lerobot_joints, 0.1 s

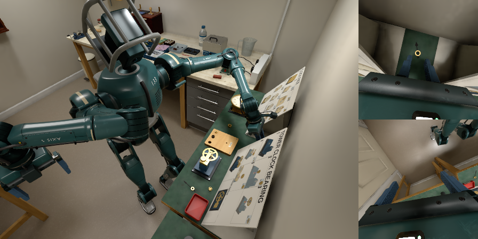R joints 111 -15 68 125 57 99 63, 212 -438 1151, 0 0 -100, 0 100 0, 110. L joints 99 65 -115 102 -116 57 63, 536 372 928, 46 13 -88, 26 -97 0, 32. Torso joints 409. Base. Camera 694 -318 1671, -53 47 -71, 69 72 -3
{"right_j1.pos": 111.1, "right_j2.pos": -14.7, "right_j3.pos": 67.6, "right_j4.pos": 125.0, "right_j5.pos": 57.1, "right_j6.pos": 99.3, "right_j7.pos": 62.8, "right_grip.pos": 100, "left_j1.pos": 99.0, "left_j2.pos": 64.7, "left_j3.pos": -114.9, "left_j4.pos": 102.3, "left_j5.pos": -116.4, "left_j6.pos": 57.3, "left_j7.pos": 63.0, "left_grip.pos": 29, "t1.pos": 408.8, "forward.pos": 0.0, "left.pos": 0.0, "turn_left.pos": 0.0}

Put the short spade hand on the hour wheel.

{"right_j1.pos": 111.1, "right_j2.pos": -14.7, "right_j3.pos": 67.6, "right_j4.pos": 125.0, "right_j5.pos": 57.1, "right_j6.pos": 99.3, "right_j7.pos": 62.8, "right_grip.pos": 100, "left_j1.pos": 96.0, "left_j2.pos": 62.6, "left_j3.pos": -115.1, "left_j4.pos": 98.4, "left_j5.pos": -117.3, "left_j6.pos": 54.2, "left_j7.pos": 63.0, "left_grip.pos": 29, "t1.pos": 408.8, "forward.pos": -0.1, "left.pos": 0.1, "turn_left.pos": 0.0}
